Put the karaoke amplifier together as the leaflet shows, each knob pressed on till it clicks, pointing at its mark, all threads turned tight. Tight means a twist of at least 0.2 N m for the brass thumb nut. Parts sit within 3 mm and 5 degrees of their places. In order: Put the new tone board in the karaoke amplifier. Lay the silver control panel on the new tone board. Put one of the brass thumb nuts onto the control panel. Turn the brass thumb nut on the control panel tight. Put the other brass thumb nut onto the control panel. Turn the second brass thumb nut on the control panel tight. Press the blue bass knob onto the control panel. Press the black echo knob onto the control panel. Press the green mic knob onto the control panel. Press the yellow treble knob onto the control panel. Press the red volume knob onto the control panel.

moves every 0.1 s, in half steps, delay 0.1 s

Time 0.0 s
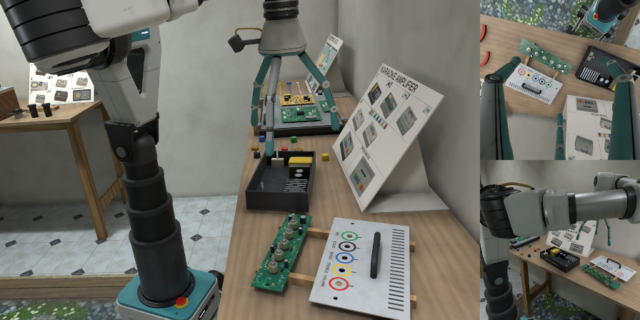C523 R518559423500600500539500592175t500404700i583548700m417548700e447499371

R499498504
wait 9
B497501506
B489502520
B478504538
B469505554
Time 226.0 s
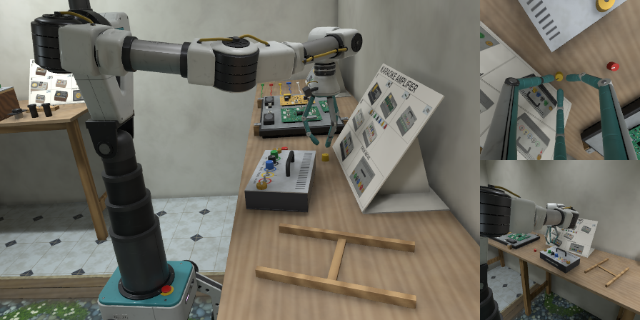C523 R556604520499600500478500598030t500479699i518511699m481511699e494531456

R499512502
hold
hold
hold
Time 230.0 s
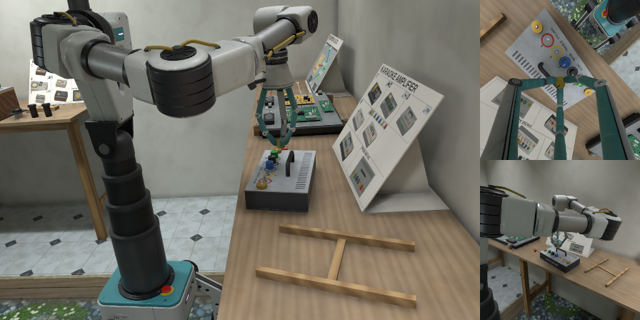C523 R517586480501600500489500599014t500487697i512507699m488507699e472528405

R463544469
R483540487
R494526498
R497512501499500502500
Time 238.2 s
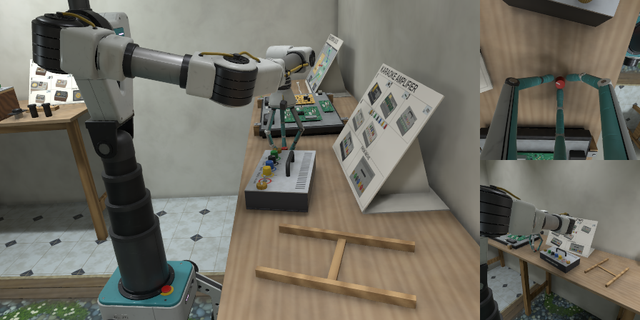C523 R527614541500600500416500554030t500479699i519511700m482511699e492539459

Rt500505500i495497500m503498500
Rt500503500m503498501
Rt500503499i495497498m504498499
Rt500510497i487492495m512493496
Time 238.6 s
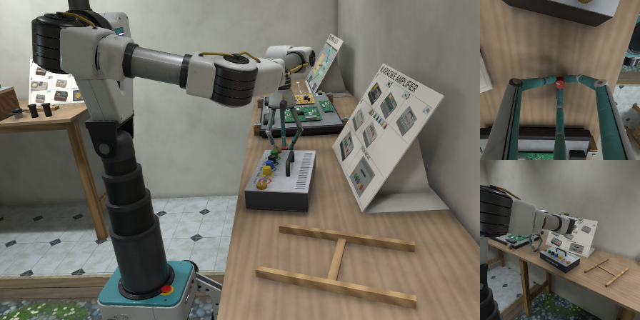C523 R527614541500600500416500554019t500484699i514508700m485508700e492539459

Rt500515494i480488491m519489491
Rt500514495i481490492m518490492
R497486501t500512496i483491493m517491493
R497468501t500512496i482490493m517490493
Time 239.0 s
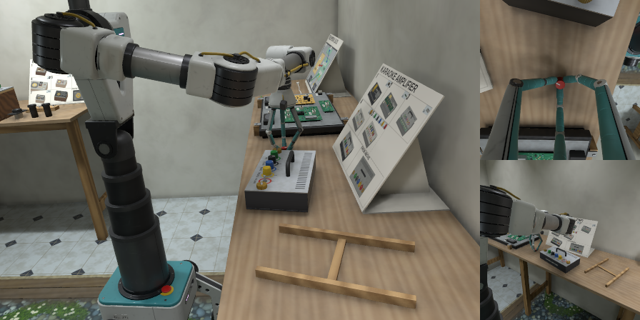C523 R527614541500600500416500554015t500487698i512507699m487507699e492539459

R495438492498498499500i481489492m518490493
R492410476498494499500
R484402445500492500500
R475412409500488500500
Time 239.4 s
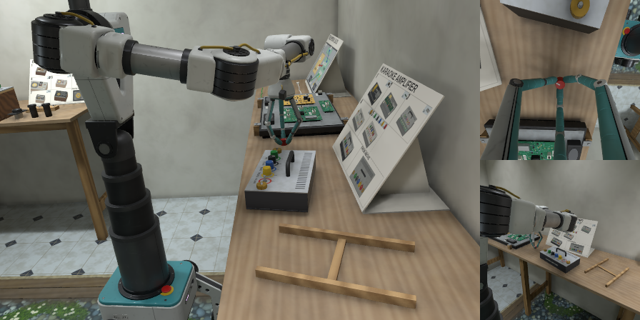C523 R526604539501600500415501553015t500487698i512507699m487507699e493535457

R467434378499486502500
R462454362499484502500
R459468354499482502500
R459474354499482502500i481491492
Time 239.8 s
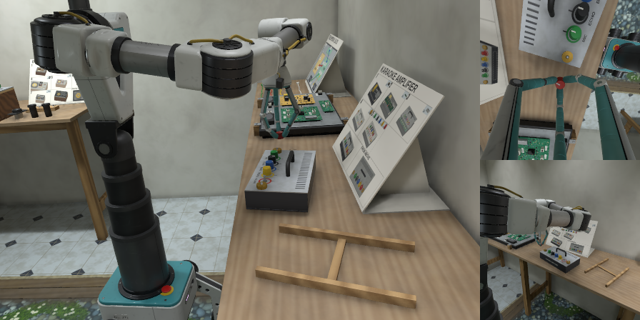C523 R521594519501600500411500546015t500487698i512507699m487507699e490529439

R460476352497482501500
R459476354497482501500
R460476352497482501500
R459476354499482502500
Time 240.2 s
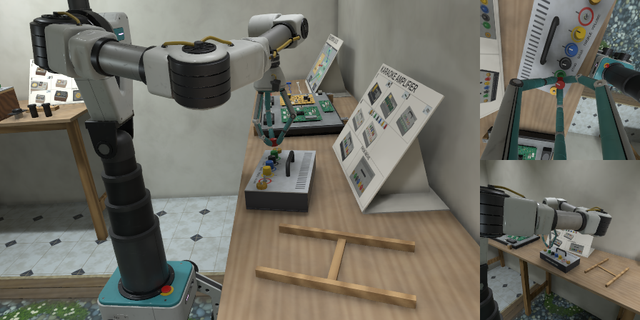C523 R515590495501600500407501536015t500487698i512507699m486507699e481527416

R460482357499484502500
R462494362499486502500
R468512387499490502500
R478530423497492501500
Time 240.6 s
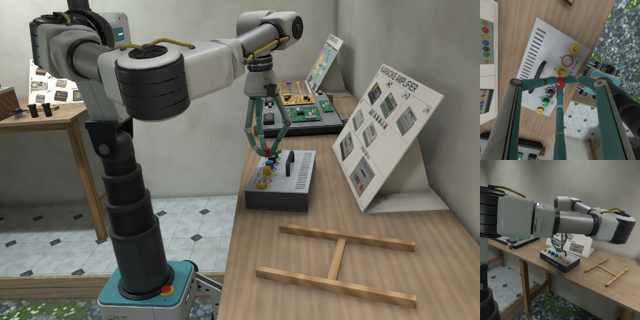C523 R509588470501600501404500528015t500487698i512507699m486507699e465525396

R487538461i481490492m519491492
R495534485
R499522497
hold
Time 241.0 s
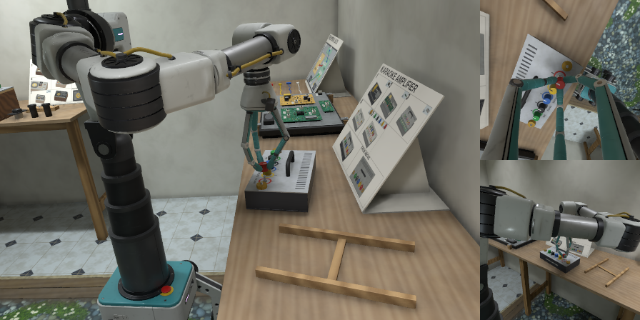C523 R507594463500600500403500525015t500487698i512507699m487508699e457527390

R499502502
hold
hold
R497498503
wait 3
R499502502503498503500
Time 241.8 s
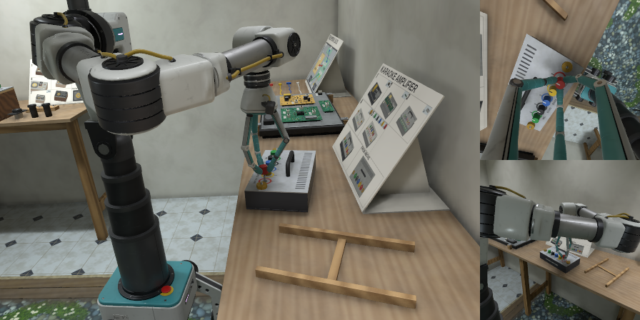C523 R507595463500600500403500525015t500487698i512507699m487508699e457527390

R500506500504498506500
R500508500
R500510500
R497512501
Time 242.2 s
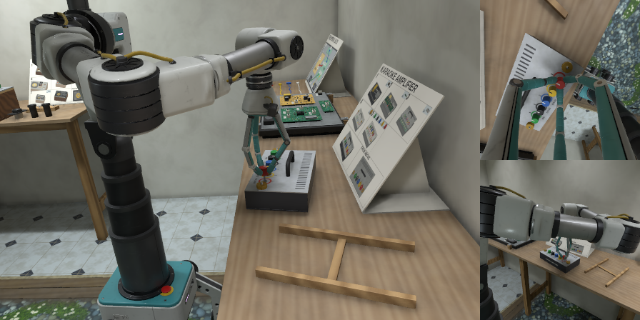C523 R507596462498600501403498524015t500487698i512507699m487508699e456528390

R497514501
R497514501
R497516501
R497518501
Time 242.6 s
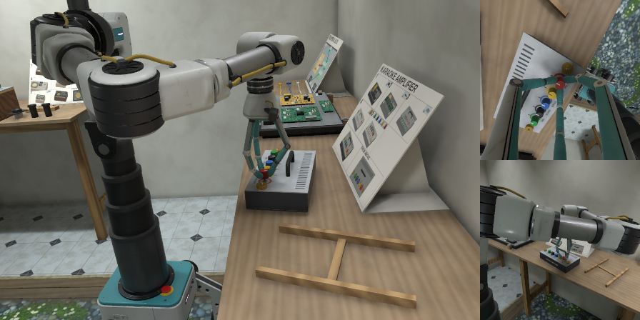C523 R507598463498600502403497524015t500487698i512507699m487508699e456529390

R497520501
R497518503i480490492m520491492
R497520501t500513496i479490492m522490492
Rt500514495i477489490m523489491
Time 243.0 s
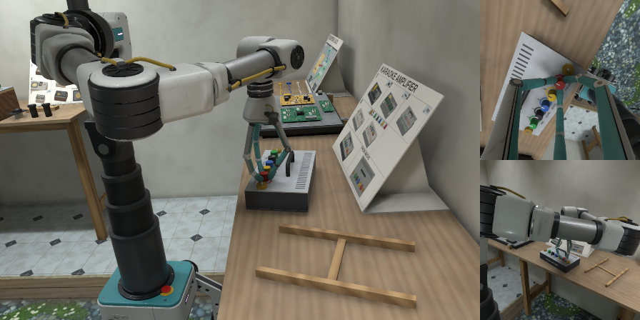C523 R507600462498600502403498524015t500487698i512507698m486508698e456530390

R497516501t500515495i476488490m524489490
R497508501t500516494i477486490m523487491
R497498501t500518494i475485489m525486490
R497494501t500518493m525486489
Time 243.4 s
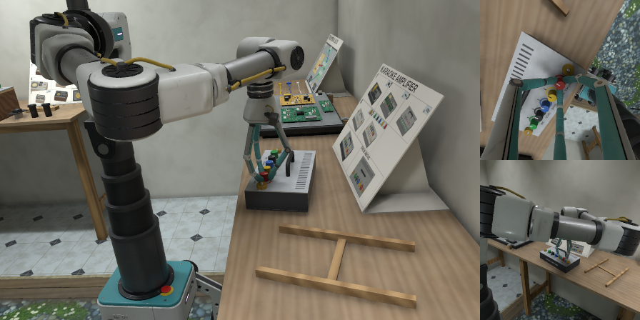C523 R507600463498600502403498524015t500488698i511507698m486507698e456530390

R497490503m526486489
R497490503m525486489
hold
hold
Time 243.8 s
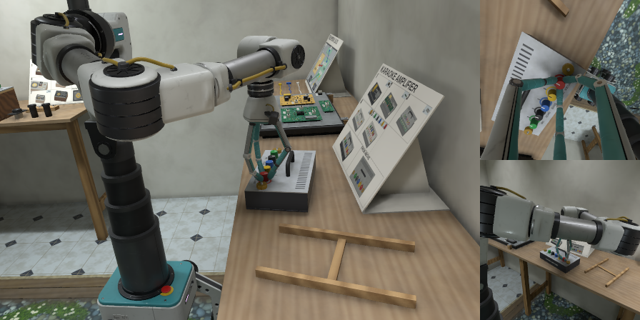C523 R507600463497600502403497524015t500488698i511507698m486507698e456530390

Rt500513495i481490492m519490492
Rt500505499i494496498m507497498
Rt500499500i501500500m499500500
Rt500499500i501501500m499501500
Rt500499499i501501499m499501499
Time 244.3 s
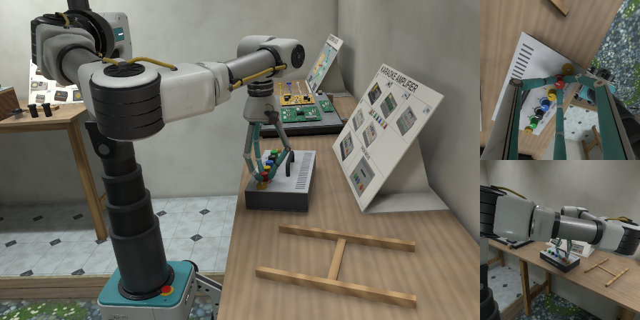C523 R507599463498600502403497524017t500486698i512507699m485508699e456530390

Rt500498500i501501500m498501500
Rt500495500i505503500m496502500
Rt500494501i506503501m496503501
Rt500495501
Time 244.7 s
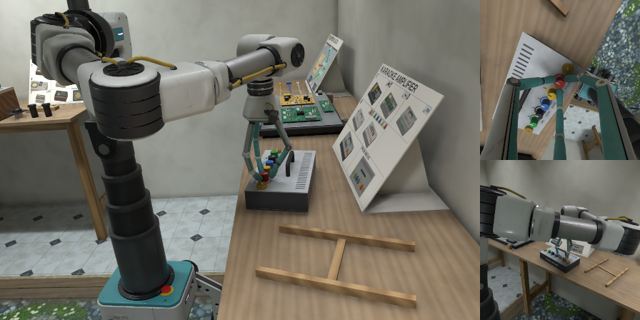C523 R507599463498600502403497524026t500481698i516509699m482510699e456529390

Rt500497501
R497494501i501501500
R497476501
R497452503
R490418505e500462494
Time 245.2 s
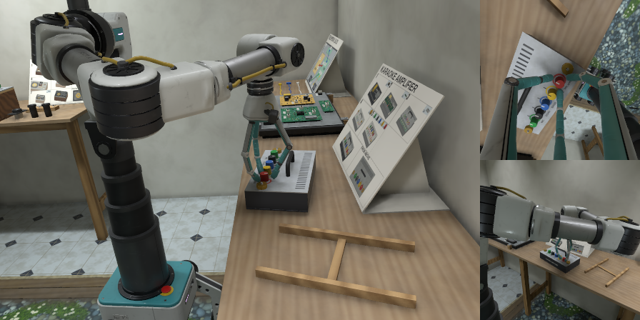C523 R506598462497600502403497524033t500477699i520511699m480511699e456529390

R480392507
R461376513t500499500
R445376516
R442396517
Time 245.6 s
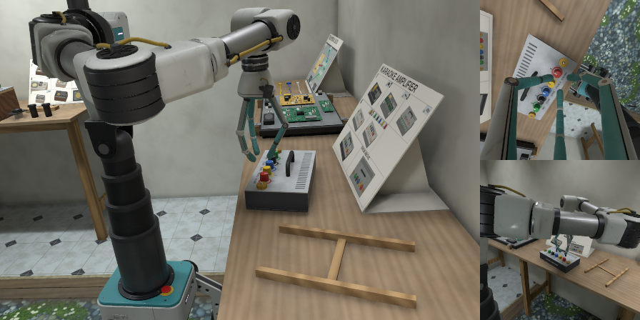C523 R504583463498600502403498524033t500477699i520512699m480511699e457522389

R450420513
R466448511
R478468509
hold
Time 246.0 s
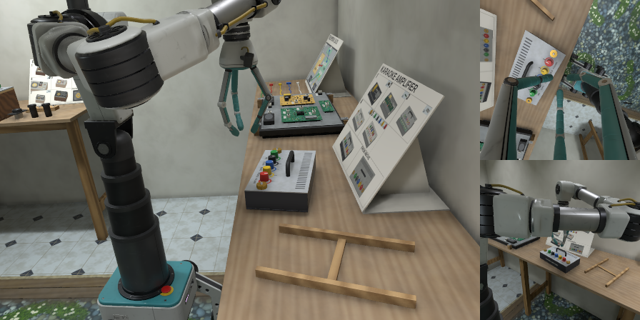C523 R496568465498600502403498524033t500476699i520512699m480511699e456517388

hold
R497496503
hold
hold
